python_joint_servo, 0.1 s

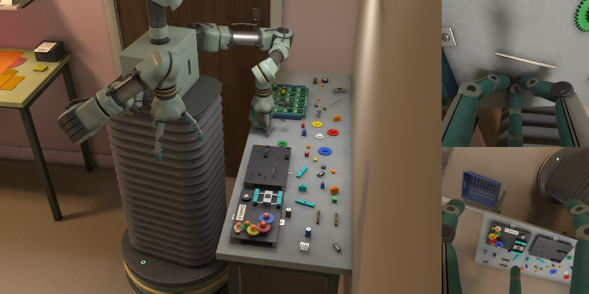R joints 170 77 -131 113 -135 164 53, 285 -444 321, 0 0 -100, 0 100 0, 142, tips 0 -82 147, 71 41 147, -71 41 147. L joints 80 38 -92 130 -136 108 6, 365 135 15, 0 0 -100, 62 -78 0, 17, tips 0 16 147, 15 -9 146, -15 -9 146. Torso joints 342. Base. Camera 905 -1489 1164, -33 74 -59, 92 38 -4
right.servo_j([2.971, 1.348, -2.294, 1.979, -2.349, 2.867, 0.927])
right.gripper.move(0.142)
right.move_thumb(0.000, -0.082, 0.147)
right.move_index(0.071, 0.041, 0.147)
right.move_middle(-0.071, 0.041, 0.147)
left.servo_j([1.396, 0.657, -1.597, 2.263, -2.368, 1.884, 0.103])
left.gripper.move(0.017)
left.move_thumb(0.000, 0.016, 0.147)
left.move_index(0.015, -0.009, 0.146)
left.move_middle(-0.015, -0.009, 0.146)
torso.move(0.342)
base.move(0.000, 0.000, 0.000)

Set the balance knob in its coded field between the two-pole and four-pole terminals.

left.gripper.move(0.009)
left.move_thumb(0.000, 0.011, 0.147)
left.move_index(0.011, -0.006, 0.146)
left.move_middle(-0.011, -0.007, 0.146)
